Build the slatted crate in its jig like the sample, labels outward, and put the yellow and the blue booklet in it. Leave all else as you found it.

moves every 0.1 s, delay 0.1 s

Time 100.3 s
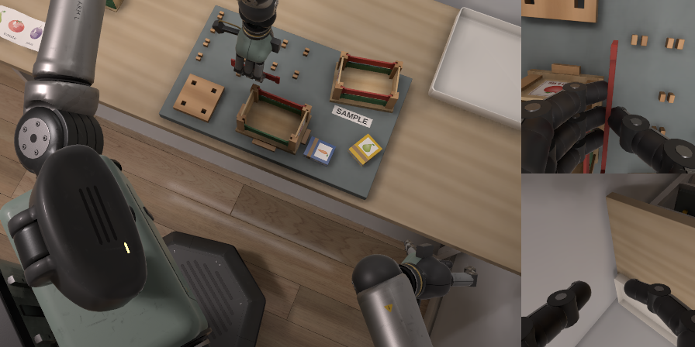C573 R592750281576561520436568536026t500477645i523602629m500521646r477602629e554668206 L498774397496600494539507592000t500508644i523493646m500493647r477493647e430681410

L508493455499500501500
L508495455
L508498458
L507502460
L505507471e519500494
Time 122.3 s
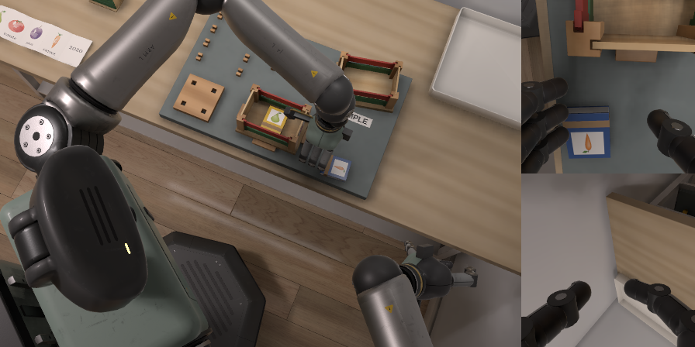C573 R592750281576561520436568536026t500477645i523602629m500521646r477602629e554668206 L536788357500600501543499590064t500542645i523460647m500460647r477460647e477677384

L505497494500498500500
L512495487500496500500
L517494481501494500500
L518496478501493500500
L514500482500494500500
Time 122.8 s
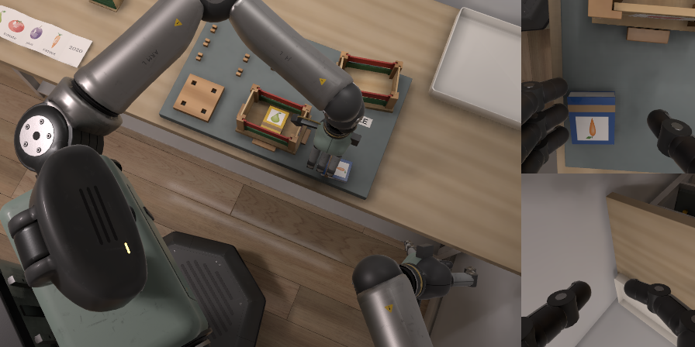C573 R592750281576561520436568536026t500477645i523602629m500521646r477602629e554668206 L541787352500600502538498592064t500542645i523460647m500460647r477460647e482678379

L509504489500496499500
L503503496
L500501499
hold
hold
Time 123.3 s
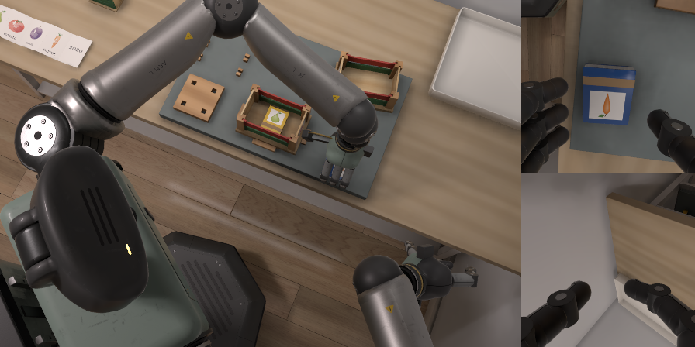C573 R592750281576561520436568536026t500477645i523602629m500521646r477602629e554668206 L546788346501600502532498595064t500542645i523460647m500460647r477460647e486680375

L498510500
L498520500t500498500i500502500m500502500r500502500
L498522500t500495500i500505500m500505500r500505500
L499517501i500509500m500509500r500509500
L499509501t500495500i500505500m500505500r500505500
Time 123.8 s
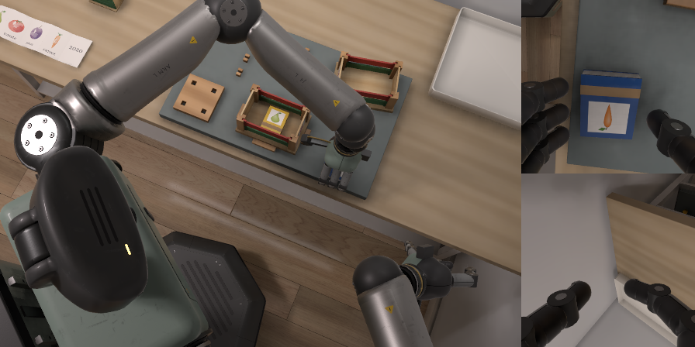C573 R592750281576561520436568536026t500477645i523602629m500521646r477602629e554668205 L546795346501600502532498595062t500541645i523461647m500461647r477461647e487685375

Lt500495500i500505500m500505500r500505500
Lt500495500i500504500m500504500r500504500
Lt500495500i500505500m500505500r500505500
Lt500499500i500505500m500505500r500505500
Lt500496500i500502500m500502500r500502500
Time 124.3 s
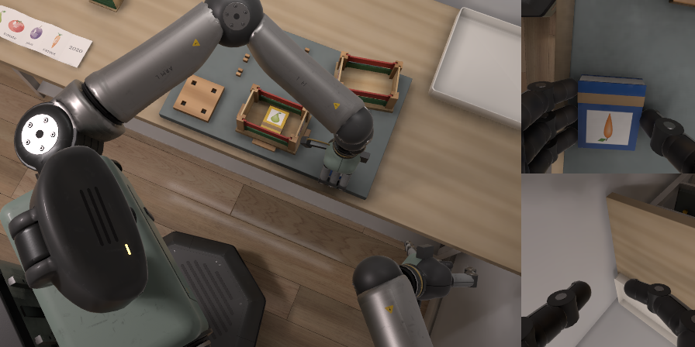C573 R592750280576561520436568536026t500477645i523602629m500521646r477602629e554668205 L546797346501600502532498595048t500535645i523469647m500469647r477469647e488687375

Lt500484497i500507499m500507499r500507499
Lt500474492i500511497m500511497r500511497
Lt500471490i500514496m500514496r500514496
Lt500471490i500516496m500516496r500516496
Lt500472491
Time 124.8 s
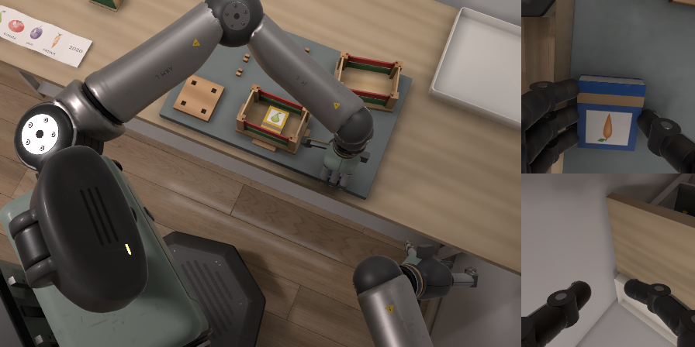C573 R592750281576561520436568536026t500477645i523602629m500521646r477602629e554668205 L546797346501600502532498595045t500532644i523470647m500470647r477470647e488687375

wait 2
L498484501500501500500e498488498
L495467502500504500500
L489456506500512500500
L482455512500521500500
L477463517500528500500
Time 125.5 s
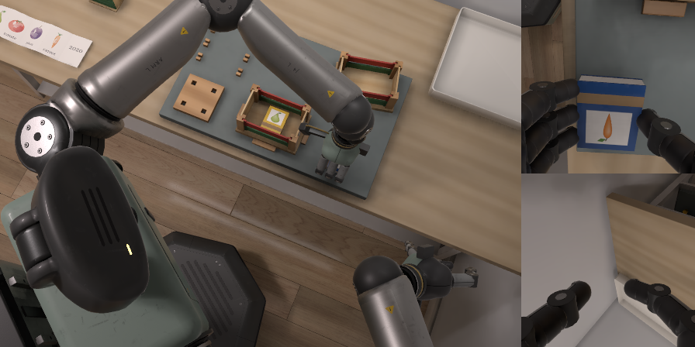C573 R592750280576561520436568536026t500477645i523602629m500521646r477602629e554668205 L543783348501600502545497589045t500532644i523470647m500470647r477470647e484677376

L473473520500533500500e474472512
L472482522500535501500
L472488521500535501500e475491518
L472492522500536500500e473502525
L472495522500535500500e474503523
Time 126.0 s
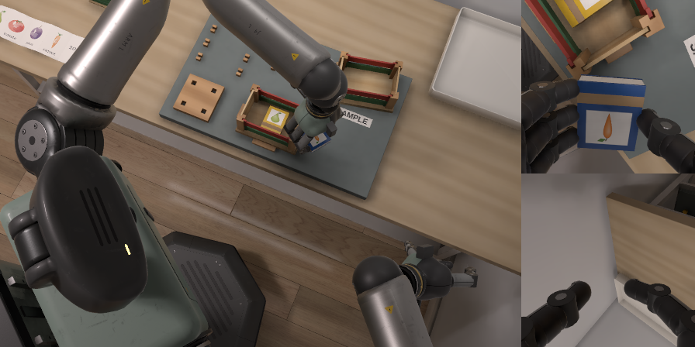C573 R592750280576561520436568536026t500477645i523602629m500521646r477602629e554668205 L529771359501600502589498545045t500532644i523470647m500470647r477470647e469664385

L471497522500535500500e474504521
L471499521500535501500e474507521
L472502521500535500500e473513522
L474505520500533500500e475511518
L480510516500525500500e484509511
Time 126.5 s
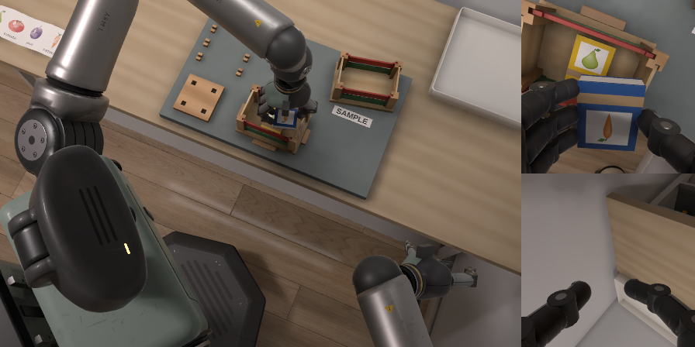C573 R592750281576561520436568536026t500477645i523602629m500521646r477602629e554668205 L514772371501600502598499481045t500532644i523470647m500470647r477470647e453667398

L486513510501516500500e492511509
L493509504501508501500e499510505
Le502504501
L500499499500500500500
hold
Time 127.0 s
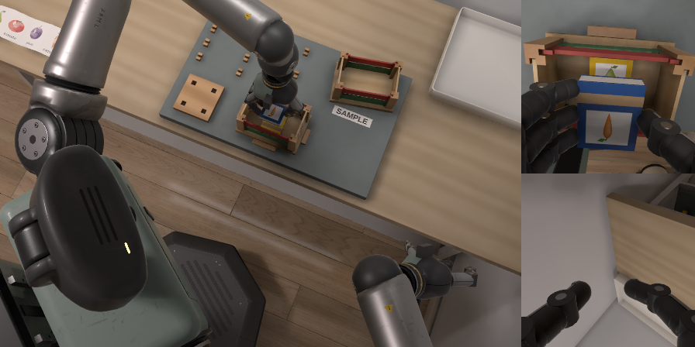C573 R592750281576561520436568536026t500477645i523602629m500521646r477602629e554668205 L509776375500600502592500460045t500532644i523470647m500470647r477470647e447672402

hold
hold
L499507501
L499515501500500501500
L499520501
L500522501e508517503
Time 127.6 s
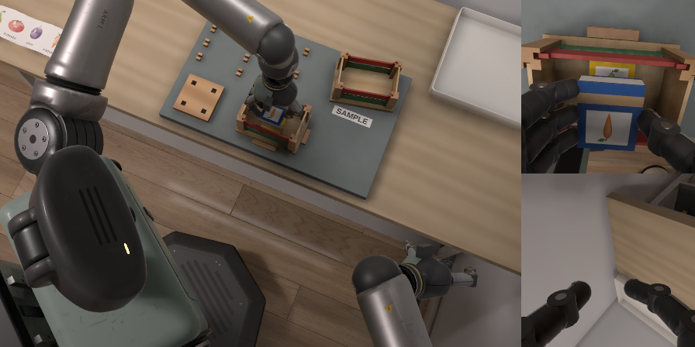C573 R592750281576561520436568536026t500477645i523602629m500521646r477602629e554668205 L509780376500600502592501460045t500532644i523470647m500470647r477470647e449673402

L499520501e505520505
L498517500t500479494i500512497m500512497r500513497e504518504
L499512500t500493498i500504499m500504499r500504499
L499508499t500501500i500499500m500499500r500499500
L499504499
